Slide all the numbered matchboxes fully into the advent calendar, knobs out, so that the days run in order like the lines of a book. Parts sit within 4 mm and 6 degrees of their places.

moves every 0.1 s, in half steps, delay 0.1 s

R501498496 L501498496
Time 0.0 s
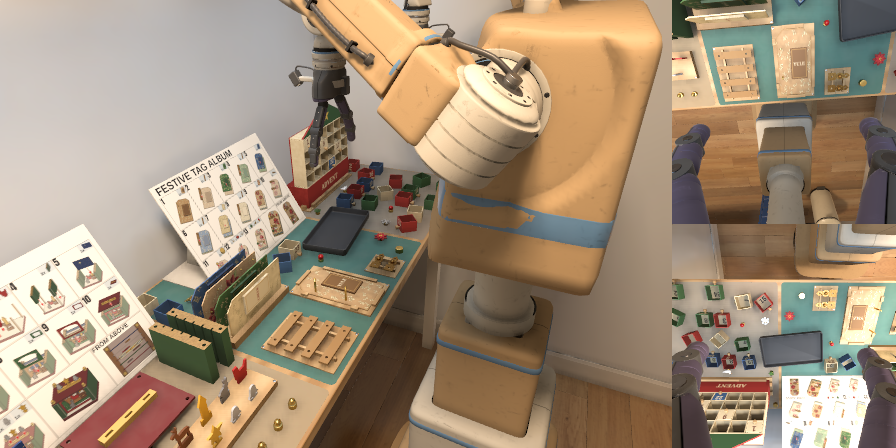C531 R543570519500600500452500412126t500426646i500574647e596490531 L496579456500600500548500588126t500575646i500426647e493503402

R502498498
R509500507500504500500
R521502523502510498500e516502502
R535506539502518498500e526502502
R547512551503524496500e536504503
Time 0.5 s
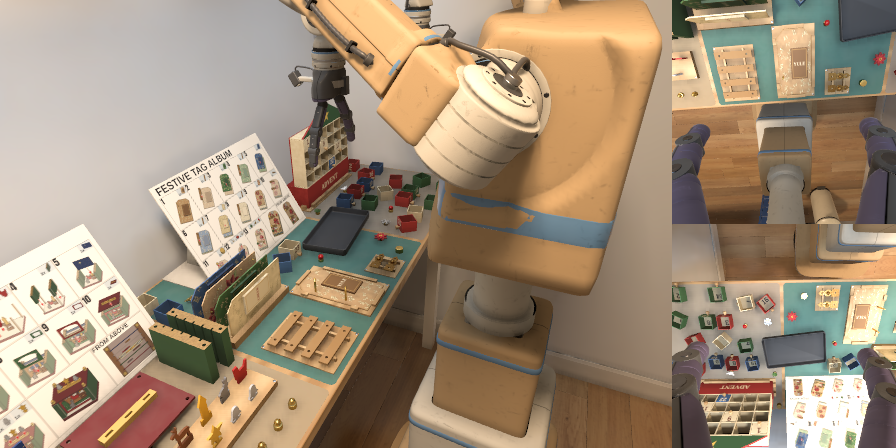C531 R546570523501600500448501415126t500426646i500574647e600491531 L496579456500600500548500588126t500575646i500426647e493503403

R560518559501528496500e544510504
R574526561499530494500e552514506
R587532557497532493500e556518506
R596540550495534493500e560524507
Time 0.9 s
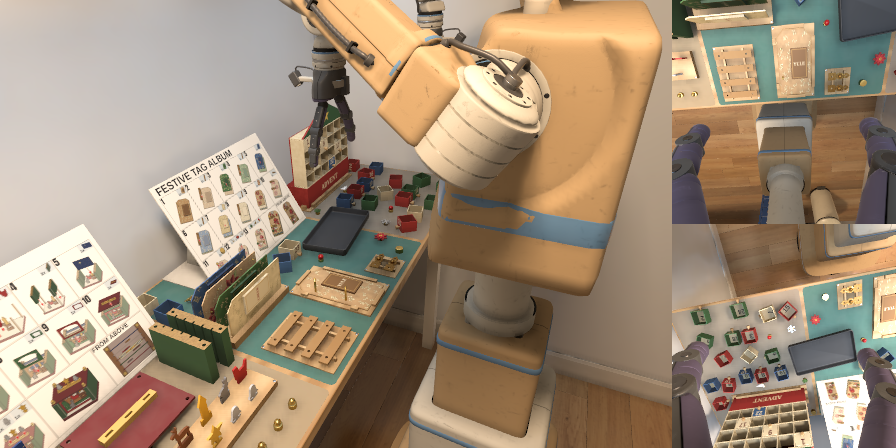C531 R559576536504600498432502427126t500426646i500574647e612494533 L496579457500600500548500588126t500575646i500426647e493503402

R596548536493534493500e556528506
R596554522489530490500e551534508
R590556509487526490500e543534508
R581554498487522490500e537534508
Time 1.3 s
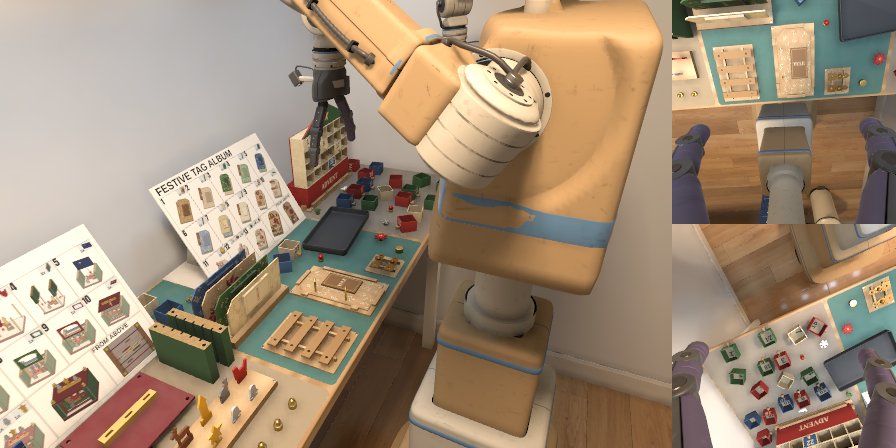C531 R579586543508599489417500444126t500426646i500574647e624501534 L496579457500600500548500588126t500575646i500426647e492503402

R569550488487518492500e531532507
R555542482489512492500e523530505
R543532482491508495500
R526520486495506495500
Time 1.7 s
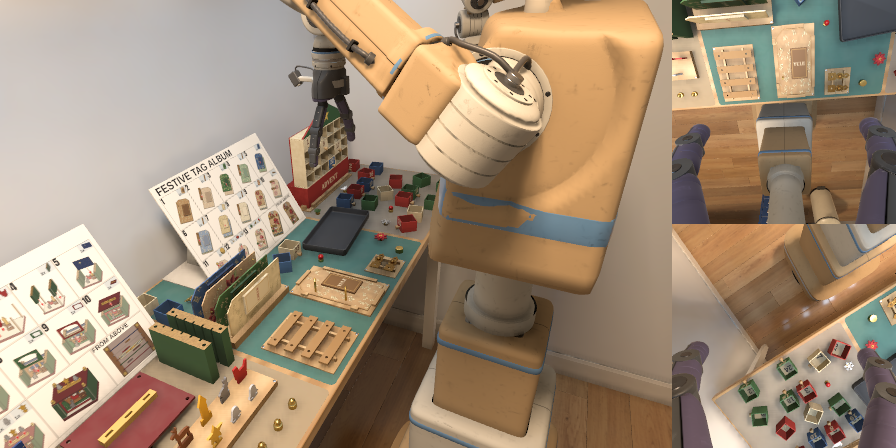C531 R592597541510597479411500454126t500426646i500574647e630507535 L496579457500600500548500588126t500575646i500426647e492503402

R513508492
hold
R503496496500500500500
hold
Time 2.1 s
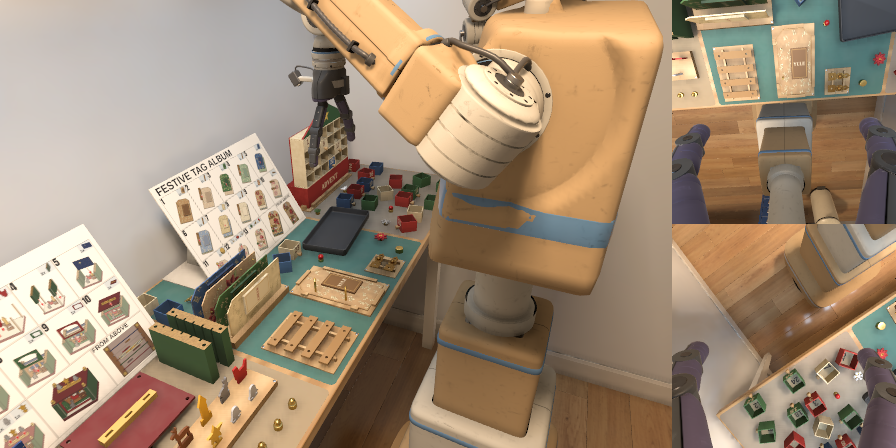C531 R594599540512597477410500456126t500426646i500574647e631508535 L496579456500600500548500588126t500575646i500426647e492503402

hold
R501498496 B500498503
B499493512
B498485525
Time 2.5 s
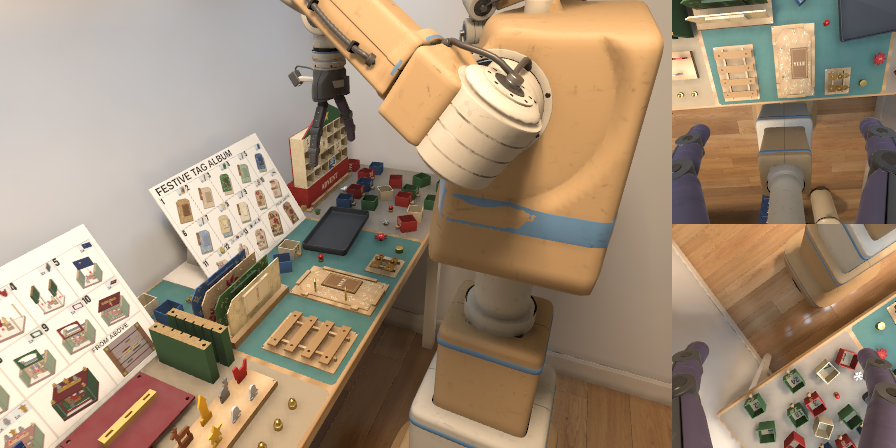C531 R594599540512597477411500455126t500426646i500574647e630508537 L496579456500600500547500588126t500575646i500426647e493503402

B497477538
B496469550
B496462561
B496458569
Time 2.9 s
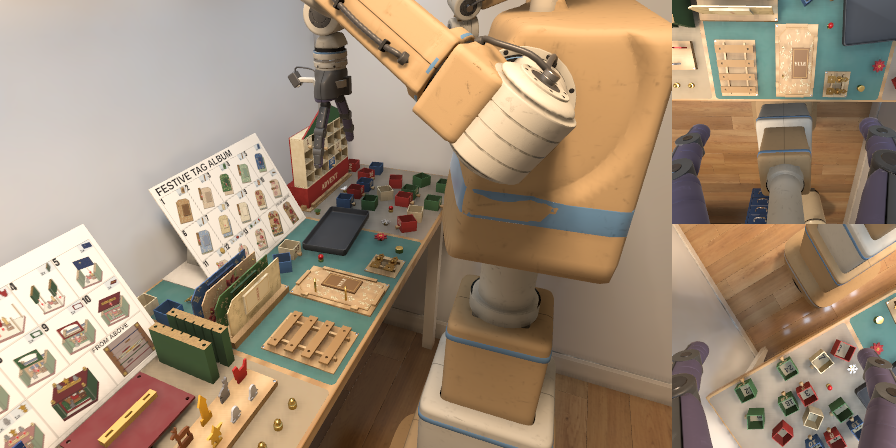C531 R584599551514597479417500445126t500426646i500574647e619508554 L497579456500600500536500593126t500575646i500426647e503503402

L501498496 B496454575
B496452578
B496451580
B496453577
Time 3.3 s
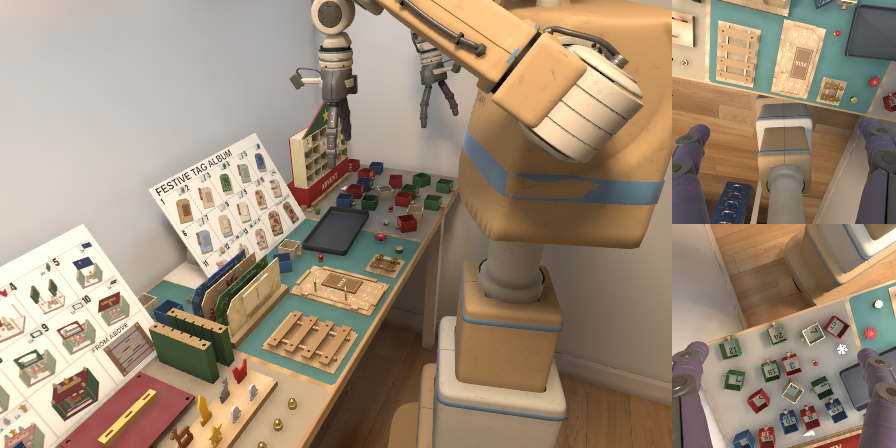C531 R564599567519597482431500428126t500426646i500574647e597508578 L500579456500600500515500599126t500575646i500426647e516503404

B496454575
B496459566
B496463559
R503496496 B497471548
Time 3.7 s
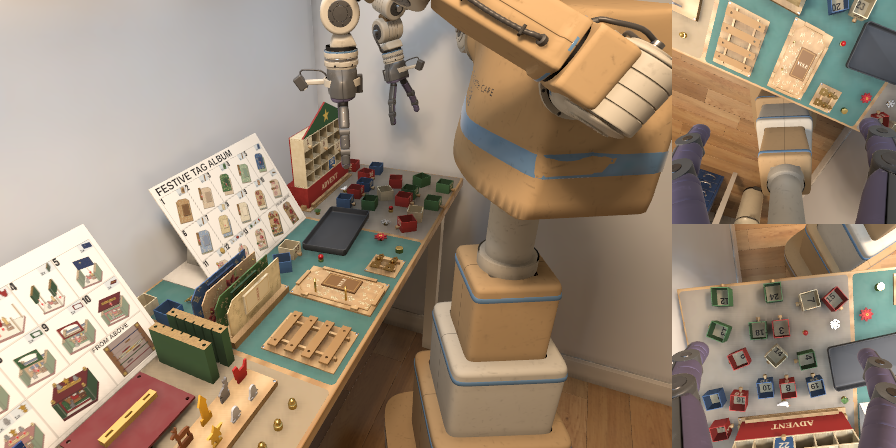C531 R542599578522597486447500415126t500426646i500574647e573508594 L502579456500600500495500600126t500575646i500426647e528503408

B498479536
B498487522
hold
hold
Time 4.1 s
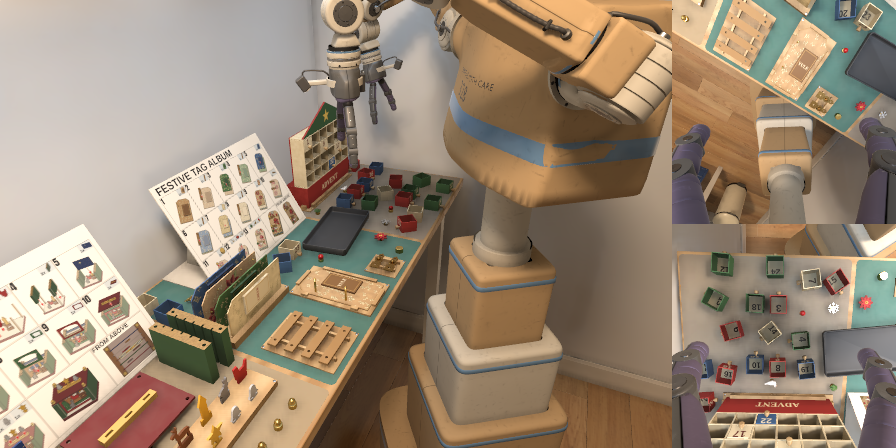C531 R531599581523597488455500411126t500426646i500574647e564508599 L502579455500600500485500599126t500575646i500426647e532503409

hold
hold
hold
hold
